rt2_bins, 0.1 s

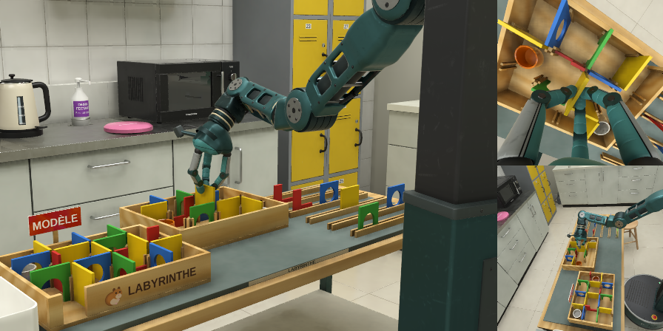R 608 161 117, 12 12 -99, 28 -96 -8, 1, tips 0 -14 153, 6 3 152, -6 3 152. Base. Camera -803 724 486, 88 -42 -20, -43 -90 0

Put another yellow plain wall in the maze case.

0 128 127 122 128 128 128 244 128 128 128 128 128 128 128 128 128 128 128 128
